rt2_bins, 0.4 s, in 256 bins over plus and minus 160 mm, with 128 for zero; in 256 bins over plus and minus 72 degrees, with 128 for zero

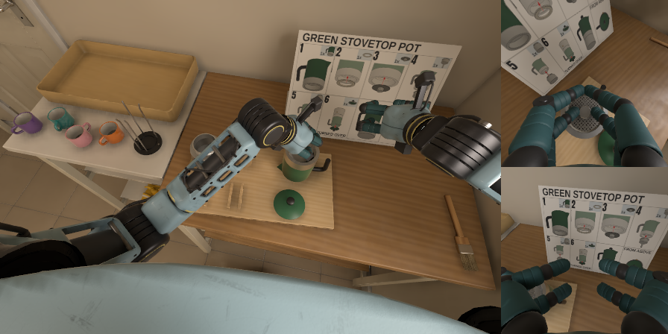R 517 -226 255, 81 14 -57, 18 -98 0, 32, tips 19 -24 109, 19 24 109, -19 24 109, -19 -24 109. L 480 -88 168, 43 -51 -74, -77 -64 0, 0, tips 18 6 130, 19 -7 130, -19 -15 131, -19 17 131. Base. Head 8 62. Camera 117 7 674, 46 7 -88, 14 -99 0

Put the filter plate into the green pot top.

0 128 128 128 128 128 128 181 128 128 128 128 128 128 128 128 128 128 128 128 129 128 115 128 129 128 255 128 128 128 128 128 128 128 128 128 128 128 128 128 128 128 128 128
